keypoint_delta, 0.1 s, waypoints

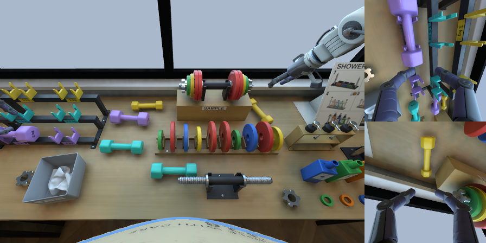R 395 398 507, -14 91 38, -94 0 -34, 41, tips 0 -29 146, 0 29 147. L -625 432 339, 7 90 44, 2 -44 90, 42, tips 0 29 146, 0 -29 147. Base. Head 0 52. Camera 597, 0 79 61, 100 0 0

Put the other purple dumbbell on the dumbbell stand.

R500499500503501502495501499t500499500i500500500 L577496524499507493497505482i500500500 B501501500 E503500
